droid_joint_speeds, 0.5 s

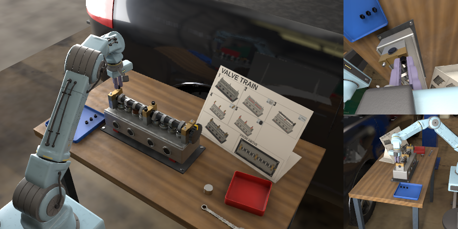R joints -7 41 23 77 -39 77 -70, 619 203 195, 1 -1 -100, 99 -17 1, 12. Torso joints 493. Base. Camera -224 -666 1030, 63 44 -64, 57 -82 0

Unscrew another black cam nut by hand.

[0.19, 0.06, 0.33, 0.00, -0.28, 0.06, -1.67, 1.00, 0.000, 0.000, 0.000, 0.000]
